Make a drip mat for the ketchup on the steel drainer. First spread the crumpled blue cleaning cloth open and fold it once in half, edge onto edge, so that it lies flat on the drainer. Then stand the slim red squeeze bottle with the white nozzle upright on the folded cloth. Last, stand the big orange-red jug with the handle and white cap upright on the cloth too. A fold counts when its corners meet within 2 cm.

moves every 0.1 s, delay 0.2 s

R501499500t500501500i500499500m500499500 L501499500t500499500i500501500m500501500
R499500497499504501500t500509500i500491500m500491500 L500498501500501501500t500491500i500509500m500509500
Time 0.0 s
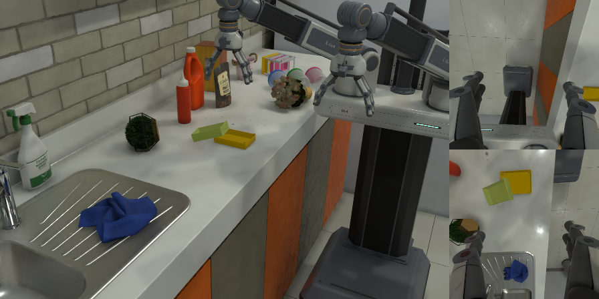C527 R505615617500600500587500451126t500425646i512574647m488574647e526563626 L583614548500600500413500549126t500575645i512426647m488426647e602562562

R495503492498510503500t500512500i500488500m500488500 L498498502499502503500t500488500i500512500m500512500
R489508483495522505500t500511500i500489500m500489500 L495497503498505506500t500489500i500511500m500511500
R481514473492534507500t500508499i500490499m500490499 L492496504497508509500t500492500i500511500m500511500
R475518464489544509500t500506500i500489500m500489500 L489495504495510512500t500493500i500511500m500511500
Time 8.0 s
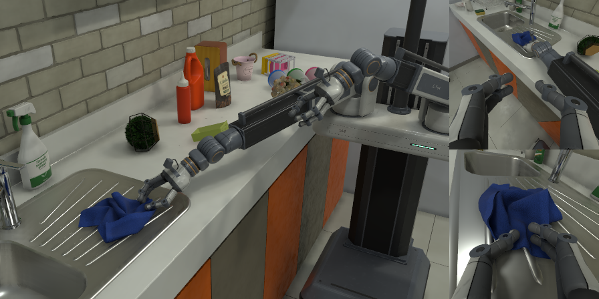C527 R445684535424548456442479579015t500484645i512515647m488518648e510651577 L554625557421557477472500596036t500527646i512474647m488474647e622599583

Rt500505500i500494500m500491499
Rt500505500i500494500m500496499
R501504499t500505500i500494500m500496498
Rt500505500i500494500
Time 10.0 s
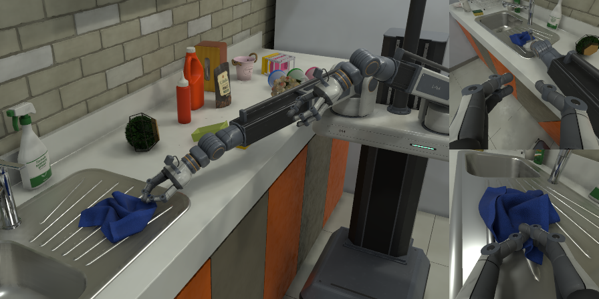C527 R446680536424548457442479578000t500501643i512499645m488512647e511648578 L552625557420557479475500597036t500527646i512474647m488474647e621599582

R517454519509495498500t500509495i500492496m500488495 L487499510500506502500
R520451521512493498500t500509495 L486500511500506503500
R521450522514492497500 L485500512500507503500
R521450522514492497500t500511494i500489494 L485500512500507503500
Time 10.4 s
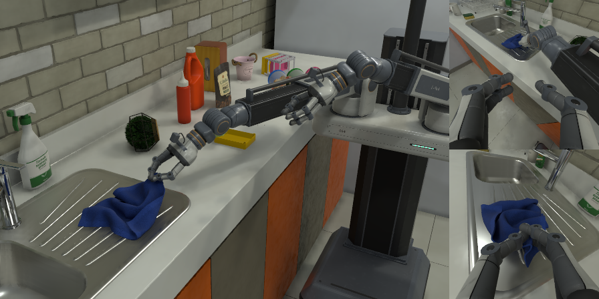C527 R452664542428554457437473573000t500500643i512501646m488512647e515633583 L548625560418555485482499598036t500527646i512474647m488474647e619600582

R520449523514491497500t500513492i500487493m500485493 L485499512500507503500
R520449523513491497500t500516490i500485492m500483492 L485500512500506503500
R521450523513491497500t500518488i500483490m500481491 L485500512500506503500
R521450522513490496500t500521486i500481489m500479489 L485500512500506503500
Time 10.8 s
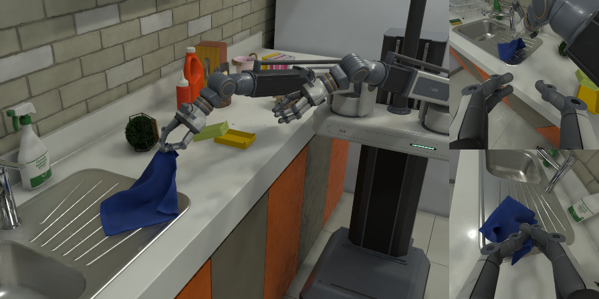C527 R460644551435565461428463558000t500500643i512501646m488512647e519611589 L541626565415551493491499600036t500527646i512474647m488474647e614602582

R520450522513490496500t500523484i500480488m500477488 L485500512500507503500
R520450522512490496500 L485500512500507503500
R521450523512490496500 L484500512500506503500
R521450523512489496500 L484499512500506504500
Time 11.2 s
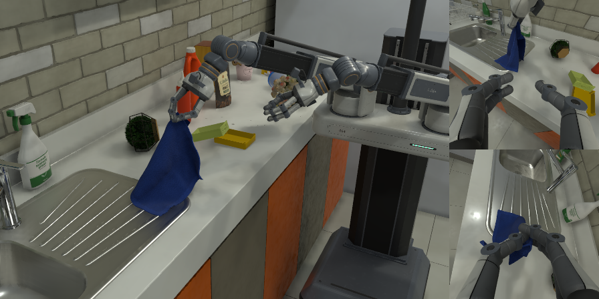C527 R468625559444575465419458541000t500500643i512499645m488512647e522590595 L534626570412548501500499600036t500527646i512474647m488474647e610603581

R521450522511488496500 L485499512499506504500
R520451522511488496500 L486500511499506504500
R519453521510489496500 L486500511500506503500
R517458519509491496500 L487500510500505503500
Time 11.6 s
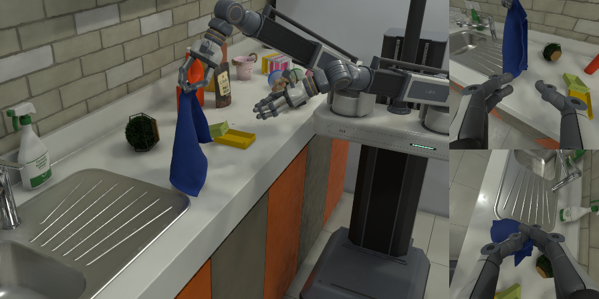C527 R475608567452582468412458524000t500500643i512499645m488512647e523569599 L528626574411545507507499600036t500527646i512474647m488474647e604605581

R513469514506493497500 L491499507500504502500
R509479509504495498500t500520487i500483490m500479490 L495499505500503502500
R505490504t500515491i500487493m500483493
R503495501t500510495i500491496m500488495
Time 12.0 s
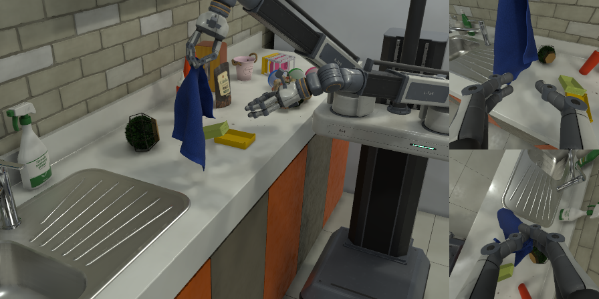C527 R482592575461588473408461506000t500500643i512499645m488512647e524552603 L523627578410541514515500599036t500527646i512474647m488474647e600607581

Rt500509495i500492496m500489495
hold
Rt500509495
hold
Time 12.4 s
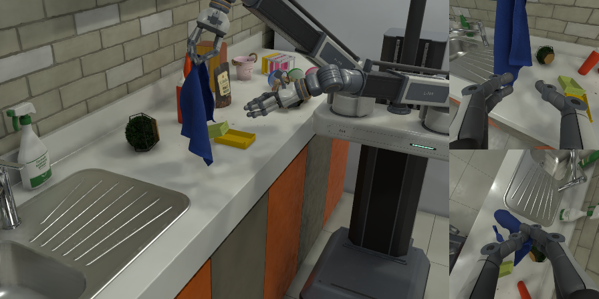C527 R483590575462589473408462504000t500500643i512500646m488512647e524549604 L522627579410540515516500599036t500527646i512474647m488474647e599608581

hold
hold
R502499500
hold
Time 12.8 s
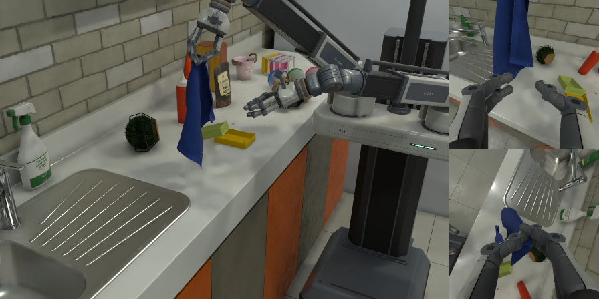C527 R483590575462588473408462504000t500500643i512501646m488512647e524549604 L522627579410540515516500599036t500527646i512474647m488474647e599608581

hold
hold
R501498501
hold
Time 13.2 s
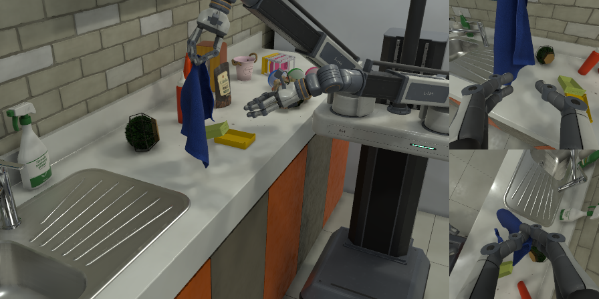C527 R483590575462588473408462504000t500500643i512501646m488512647e524550603 L522627579410540515516500599036t500527646i512474647m488474647e599608581

hold
hold
hold
hold
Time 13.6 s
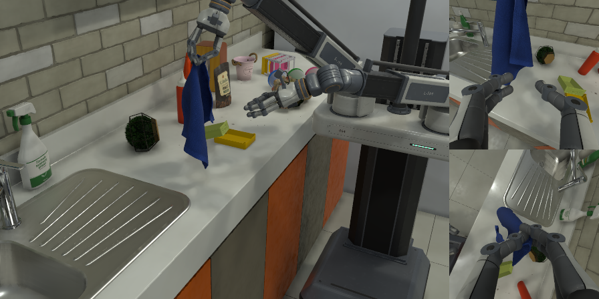C527 R483590575462588473408462504000t500500643i512501646m488512647e524549603 L522627579410540515516500599036t500527646i512474647m488474647e599608581

hold
hold
hold
hold
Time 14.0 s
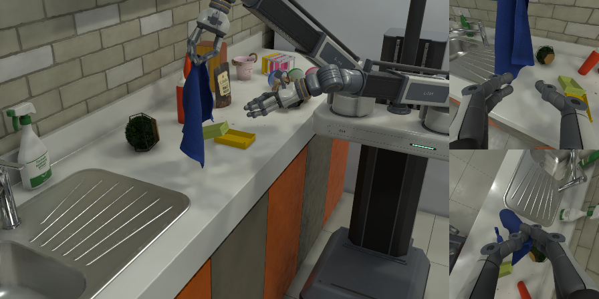C527 R483590575462588473408462504000t500500643i512501646m488512647e524549604 L522627579410540515516500599036t500527646i512474647m488474647e599608581

hold
hold
hold
hold
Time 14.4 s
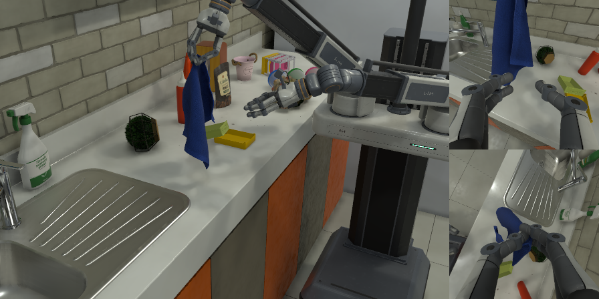C527 R483590575462588473408462504000t500500643i512501646m488512647e524549604 L522627579410540515516500599036t500527646i512474647m488474647e599608581

hold
hold
hold
hold
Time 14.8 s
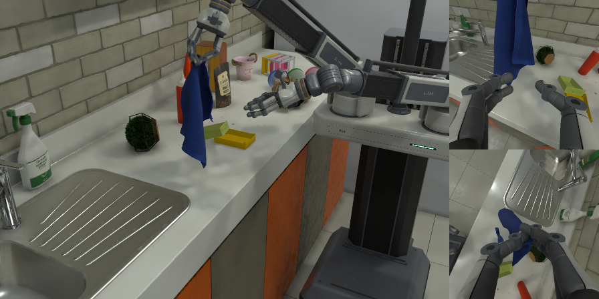C527 R483590575462588473408462504000t500500643i512501646m488512647e524549604 L522627579410540515516500599036t500527646i512474647m488474647e599608581

hold
hold
hold
hold
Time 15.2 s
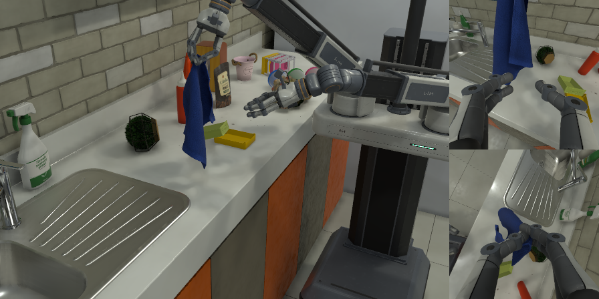C527 R483590575462588473408462504000t500500643i512501646m488512647e524549604 L522627579410540515516500599036t500527646i512474647m488474647e599608581

hold
hold
hold
hold
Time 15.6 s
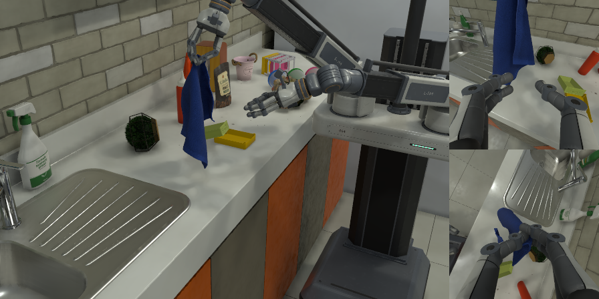C527 R483590575462588473408462504000t500500643i512501646m488512647e524549604 L522627579410540515516500599036t500527646i512474647m488474647e599608581

hold
hold
hold
hold
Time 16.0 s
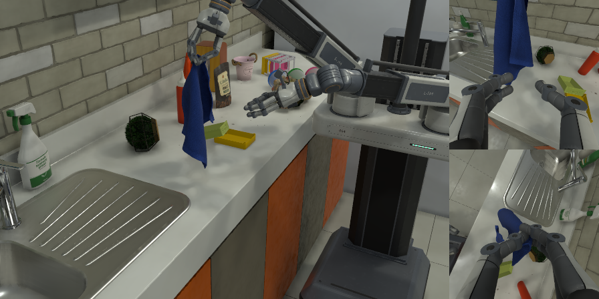C527 R483590575462588473408462504000t500500643i512501646m488512647e524549604 L522627579410540515516500599036t500527646i512474647m488474647e599608581

hold
hold
hold
hold
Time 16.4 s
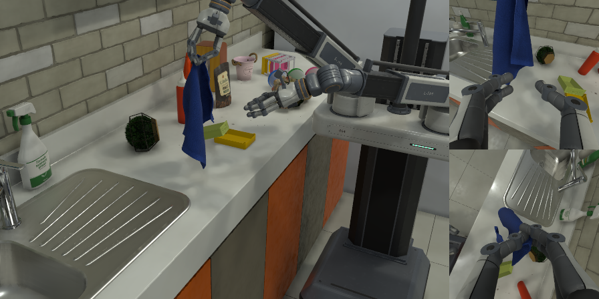C527 R483590575462588473408462504000t500500643i512501646m488512647e524549604 L522627579410540515516500599036t500527646i512474647m488474647e599608581

hold
hold
hold
hold
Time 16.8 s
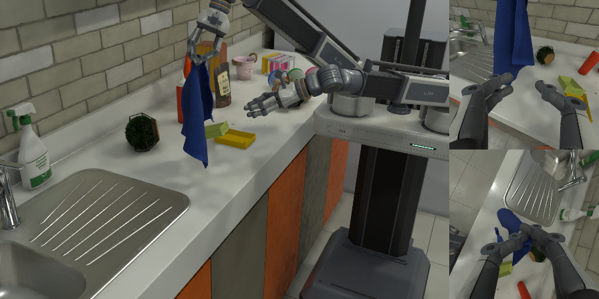C527 R483590575462588473408462504000t500500643i512501646m488512647e524549604 L522627579410540515516500599036t500527646i512474647m488474647e599608581

hold
hold
hold
hold
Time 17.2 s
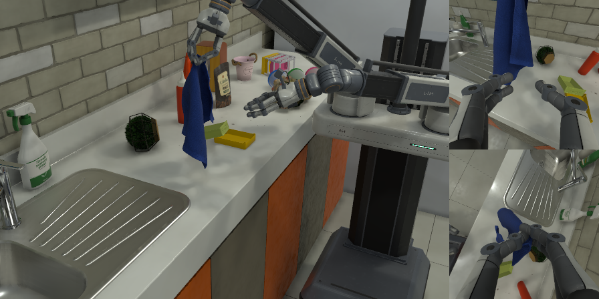C527 R483590575462588473408462504000t500500643i512501646m488512647e524549604 L522627579410540515516500599036t500527646i512474647m488474647e599608581

hold
hold
hold
hold
